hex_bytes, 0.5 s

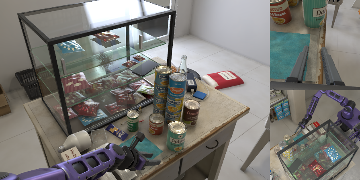R 70 725 584, 59 64 50, 64 0 -76, 31. Camera 1550, 0 57 82, 100 0 0

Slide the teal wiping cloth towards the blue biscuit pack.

7C580184A7ED7F880B9C1
